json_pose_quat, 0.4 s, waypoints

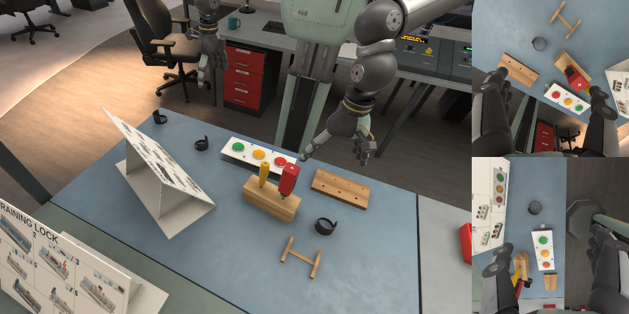R 445 -272 318, 0 0 -100, -100 -1 0, 126, tips 0 -73 145, 23 71 147, 0 71 147, -23 71 147. L 649 203 307, 0 -1 -100, 51 -86 1, 126, tips 0 76 145, 23 -75 146, 0 -74 147, -23 -74 147. Base. Camera 1151 158 759, -62 -28 -73, -44 90 2
{"right": {"position": [0.445, -0.272, 0.318], "rotation": [0.001, 0.709, -0.705, -0.002], "gripper": 0.126, "thumb": [0.000, -0.073, 0.145], "index": [0.023, 0.071, 0.147], "middle": [0.000, 0.071, 0.147], "ring": [-0.023, 0.071, 0.147]}, "left": {"position": [0.649, 0.203, 0.307], "rotation": [0.007, 0.964, 0.265, -0.001], "gripper": 0.126, "thumb": [0.000, 0.076, 0.145], "index": [0.023, -0.075, 0.146], "middle": [0.000, -0.074, 0.147], "ring": [-0.023, -0.074, 0.147]}, "base": [0.000, 0.000, 0.000]}

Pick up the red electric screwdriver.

{"right": {"position": [0.443, -0.276, 0.318], "rotation": [-0.001, 0.709, -0.705, -0.003]}, "left": {"position": [0.647, 0.191, 0.306], "rotation": [0.006, 0.956, 0.294, -0.001], "thumb": [0.000, 0.074, 0.145], "index": [0.023, -0.073, 0.146], "middle": [0.000, -0.073, 0.147], "ring": [-0.023, -0.073, 0.147]}, "base": [0.002, 0.004, 0.000]}
